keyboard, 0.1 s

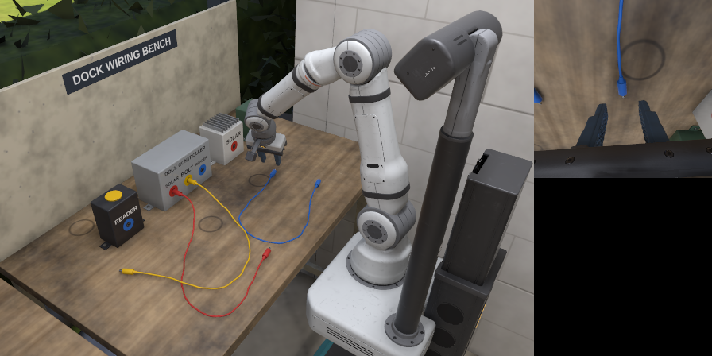R 7 807 1216, 14 91 40, -93 -1 36, 38. Camera 1761, 0 58 81, 100 1 0

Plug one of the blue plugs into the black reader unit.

> d2 f9 w4
